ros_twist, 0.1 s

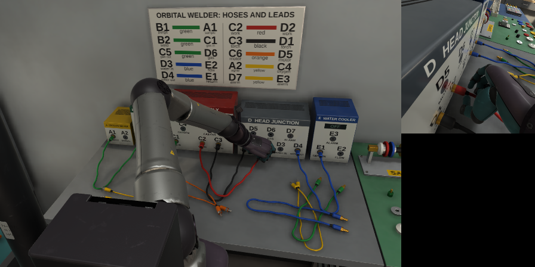R 709 -157 33, 44 -1 -90, -2 -100 0, 8, tips 17 30 107, 18 63 108, 7 43 73, -10 41 64, -21 39 58. Base. Camera -317 -161 761, 83 19 -53, 19 -98 -5

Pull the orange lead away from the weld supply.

twist: {linear: {x: -0.021, y: 0.006, z: 0.094}, angular: {x: 0.00, y: 0.00, z: 0.00}}
gripper: {position: 0.007}
thumb: {thumb_x: 0.000, thumb_y: 0.000, thumb_z: 0.000}
index: {index_x: 0.000, index_y: 0.000, index_z: 0.000}
middle: {middle_x: 0.000, middle_y: 0.000, middle_z: 0.000}
ring: {ring_x: 0.000, ring_y: 0.000, ring_z: 0.000}
little: {little_x: 0.000, little_y: 0.000, little_z: 0.000}
cmd_vel: {linear: {x: 0.000, y: 0.000}, angular: {z: 0.00}}
